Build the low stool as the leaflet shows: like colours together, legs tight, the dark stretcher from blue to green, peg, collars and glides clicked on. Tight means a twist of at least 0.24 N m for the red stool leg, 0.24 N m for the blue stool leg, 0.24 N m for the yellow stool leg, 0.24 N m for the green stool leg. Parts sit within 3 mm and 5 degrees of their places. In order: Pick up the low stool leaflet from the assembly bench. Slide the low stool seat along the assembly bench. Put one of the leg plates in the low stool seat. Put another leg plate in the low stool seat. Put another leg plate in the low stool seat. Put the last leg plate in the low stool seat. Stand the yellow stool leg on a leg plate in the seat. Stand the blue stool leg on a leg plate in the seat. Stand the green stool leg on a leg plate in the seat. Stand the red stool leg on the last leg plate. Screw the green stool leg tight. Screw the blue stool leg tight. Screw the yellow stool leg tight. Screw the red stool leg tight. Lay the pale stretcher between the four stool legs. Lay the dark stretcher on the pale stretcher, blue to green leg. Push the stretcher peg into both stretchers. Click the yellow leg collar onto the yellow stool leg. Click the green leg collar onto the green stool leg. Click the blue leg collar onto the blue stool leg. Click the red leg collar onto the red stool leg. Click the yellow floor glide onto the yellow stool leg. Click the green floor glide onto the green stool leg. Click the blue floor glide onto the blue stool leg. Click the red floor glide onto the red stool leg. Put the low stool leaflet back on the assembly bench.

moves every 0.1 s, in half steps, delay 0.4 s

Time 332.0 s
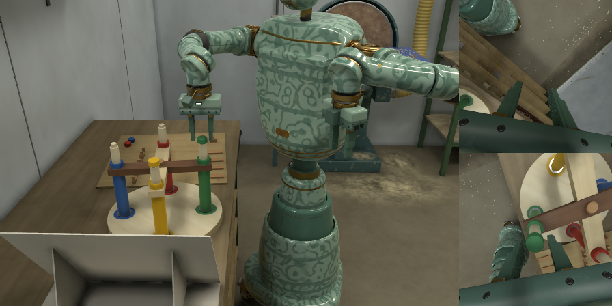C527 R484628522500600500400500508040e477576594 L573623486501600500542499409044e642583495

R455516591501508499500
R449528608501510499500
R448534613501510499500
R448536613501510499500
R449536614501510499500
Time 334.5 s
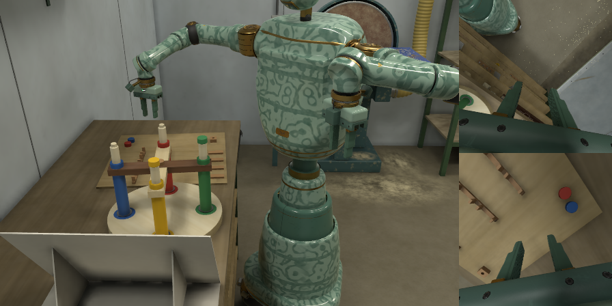C527 R421662654500600499411501546040e467588706 L573622487500600500542499409044e642583495

R451532604501510501500
R454528596501508501500
R464522572501506501500
R477514545500504503500
R488506520
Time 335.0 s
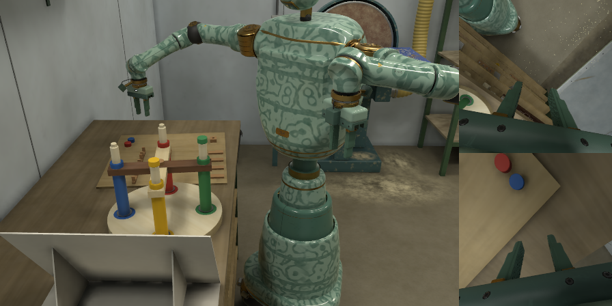C527 R407672684501600500416501554040e470589709 L573622487500600500542499409044e642583495

hold
hold
hold
hold
B503503500
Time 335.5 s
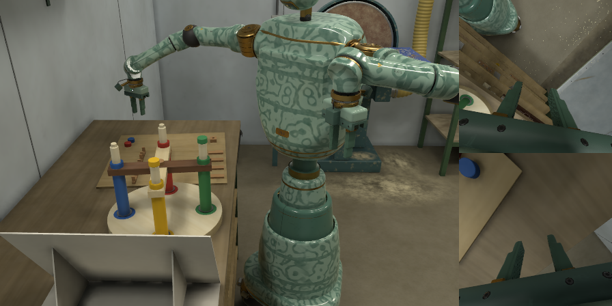C527 R400676699500600500418500557040e466591705 L573622487500600500542499409044e642583495

B509508500
B514514501
B519519501
B524523501
B527525501
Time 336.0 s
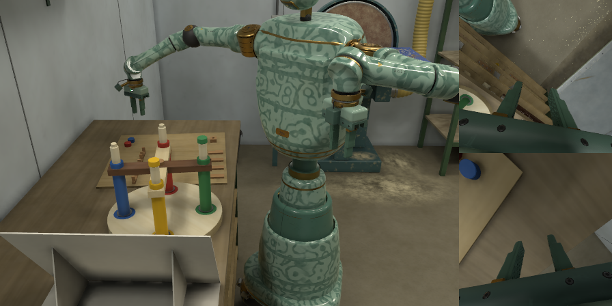C527 R400676698500600500418500557040e466591704 L573622486501600499542499409044e642583495

B528527501
B528527501
B527526501
B525524501
B521520501
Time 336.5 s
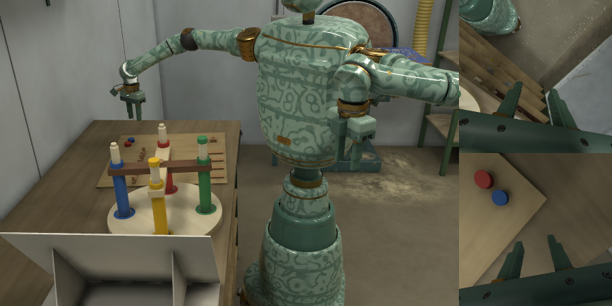C527 R399676679500600500418500557040e465591688 L572622468501600500543499410044e642583479

B516515500
B509509500
B503504500
hold
hold
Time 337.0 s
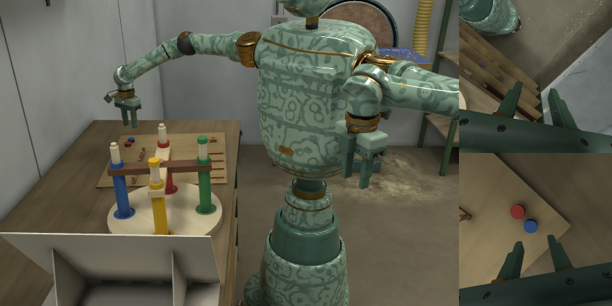C527 R398676660500600500418500557040e464591668 L572623449501600500543500410044e642583460

hold
hold
hold
R501504501
R500528500
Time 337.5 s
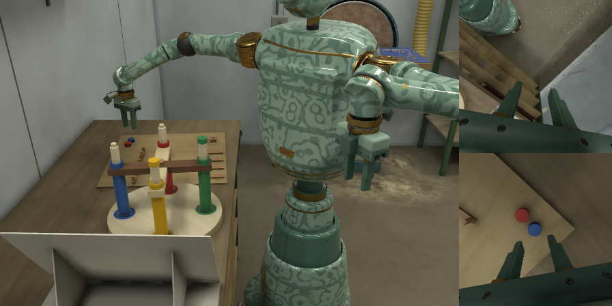C527 R398676658500600500418500557040e464591665 L572622448501600500543499410044e642583457

R499554499
R499558499
R499548501
R500534500
R500520500
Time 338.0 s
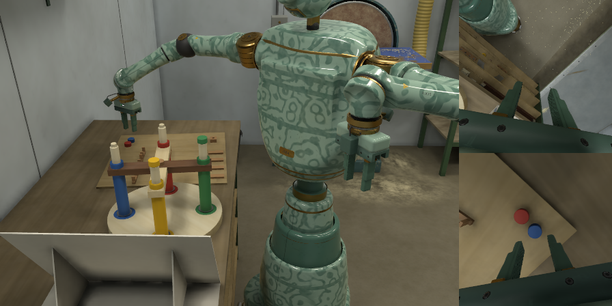C527 R398680658500600500418500557040e464592664 L572622448500600500543499410044e642583457

R500510500
R500504500500500500460
hold
hold
hold
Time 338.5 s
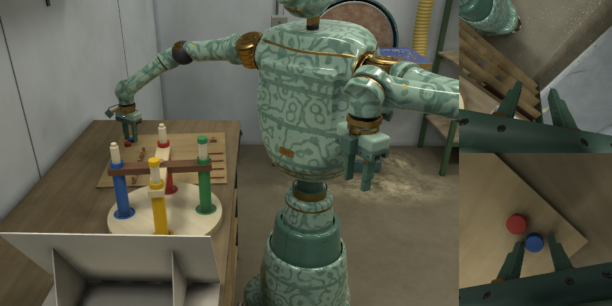C527 R398691658500600500418500557040e460598658 L572622448500600500543499410044e642583457

R500496500
R500484500
R500472500
R501462501
R503456494
R507456462500496500500
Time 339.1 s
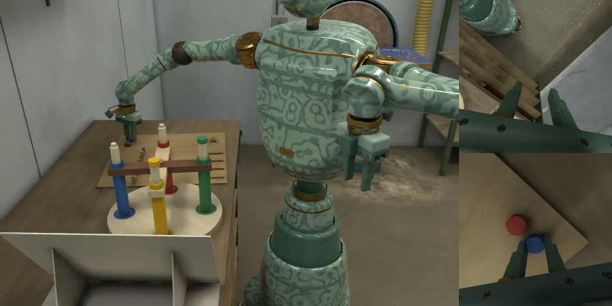C527 R398691658500600500418500557028e460598658 L572622448501600500543499410044e642583457

R513458425500490500500
R517454400500486497500
R519450386500484497500
R521450381499484499500
R521448381499484499500
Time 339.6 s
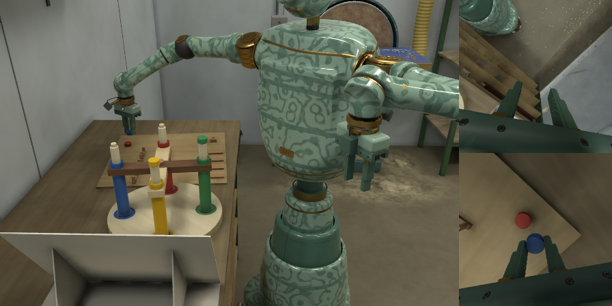C527 R398681655499600500417500556028e463593663 L572622448501600500543499410044e642583457

R521448379499484499500
R520448380499484499500
R520448380501484499500e467496449
R521450381501484499500e464492440
R521448381499484499500e467490437
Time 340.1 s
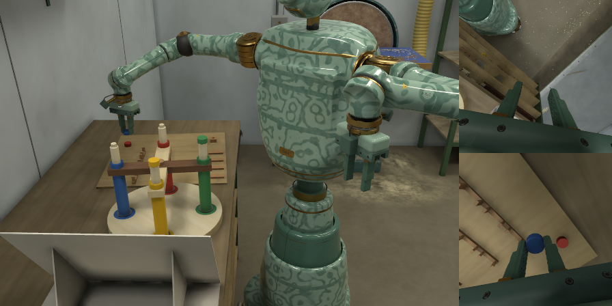C527 R403667625499600500410499543028e462590662 L572622448501600500543499410044e642583457

R521448381499486499500e467488429
R520446380500486500500
R518448381500484500500
R520448383499484499500
R521446381499484501500
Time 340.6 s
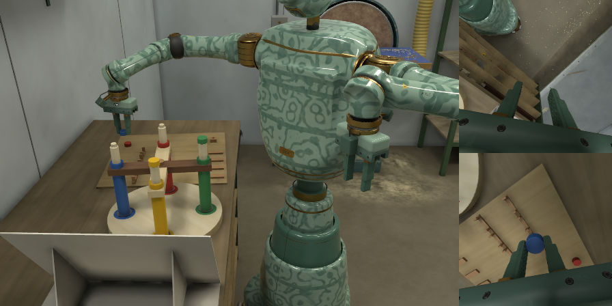C527 R408654595500600501405500530028e454589648 L572623448501600500543499410044e642583457

R521446381499484501500
R520448383500484500500
R520446380500484500500
R520448383499484501500
R519456391499486501500
